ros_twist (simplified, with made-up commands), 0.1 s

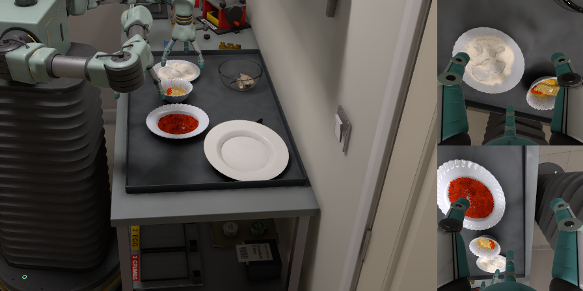R 377 -40 151, 0 0 -100, -90 43 0, 142, tips 0 -82 147, 71 41 147, -71 41 147. L 480 283 98, -1 0 -100, 87 -50 -1, 142, tips 0 83 147, 72 -41 146, -71 -41 147. Base. Camera 709 -1645 1108, -4 81 -59, 100 7 3

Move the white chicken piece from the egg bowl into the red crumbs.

right_twist: {linear: {x: -0.039, y: 0.217, z: -0.062}, angular: {x: -0.04, y: 0.01, z: 0.87}}
right_gripper: {position: 0.142}
right_thumb: {thumb_x: 0.000, thumb_y: 0.000, thumb_z: 0.000}
right_index: {index_x: 0.000, index_y: 0.000, index_z: 0.000}
right_middle: {middle_x: 0.000, middle_y: 0.000, middle_z: 0.000}
left_twist: {linear: {x: 0.137, y: -0.138, z: 0.008}, angular: {x: -0.01, y: -0.01, z: -0.16}}
left_gripper: {position: 0.142}
left_thumb: {thumb_x: 0.000, thumb_y: 0.000, thumb_z: 0.000}
left_index: {index_x: 0.000, index_y: 0.000, index_z: 0.000}
left_middle: {middle_x: 0.000, middle_y: 0.000, middle_z: 0.000}
cmd_vel: {linear: {x: 0.000, y: 0.000}, angular: {z: 0.00}}
